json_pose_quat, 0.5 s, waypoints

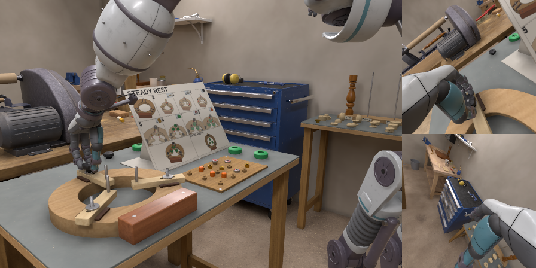R 599 54 573, 0 0 -100, 100 0 0, 119, tips 21 -14 152, 30 130 154, 6 130 155. L -31 937 79, -1 1 -100, -70 -71 0, 29, tips 22 -30 153, 35 -79 154, 8 -80 155. Base. Camera -888 663 373, 97 -5 -24, -5 -100 0
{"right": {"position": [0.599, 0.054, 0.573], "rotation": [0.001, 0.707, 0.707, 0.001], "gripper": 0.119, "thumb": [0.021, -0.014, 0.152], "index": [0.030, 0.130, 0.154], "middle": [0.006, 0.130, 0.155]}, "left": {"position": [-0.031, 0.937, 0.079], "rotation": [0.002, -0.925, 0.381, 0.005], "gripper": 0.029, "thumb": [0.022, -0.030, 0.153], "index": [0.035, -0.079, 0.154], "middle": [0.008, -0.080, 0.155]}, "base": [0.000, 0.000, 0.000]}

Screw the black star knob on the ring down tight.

{"right": {"position": [0.599, 0.053, 0.573]}, "left": {"position": [-0.033, 0.935, 0.079], "rotation": [0.003, -0.625, 0.781, 0.000], "gripper": 0.014, "thumb": [0.023, -0.052, 0.147], "index": [0.032, -0.066, 0.150], "middle": [0.008, -0.067, 0.149]}}
